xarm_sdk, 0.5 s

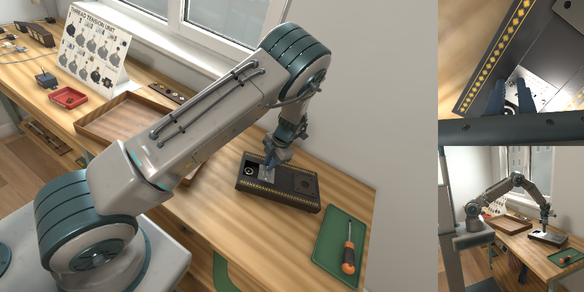R 625 -137 65, 0 0 -100, -52 -85 0, 16. Base. Camera 3 -196 662, 66 29 -69, 55 -81 18
arm.set_servo_cartesian([625.4, -136.8, 65.1, -179.9, -0.2, -31.6])
arm.set_gripper_position(125)
base.move(0.0, 0.0, 0.0)

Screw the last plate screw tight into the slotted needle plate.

arm.set_servo_cartesian([625.4, -137.4, 65.2, -180.0, -0.1, -33.4])
arm.set_gripper_position(2)
base.move(-0.1, 0.0, 0.0)
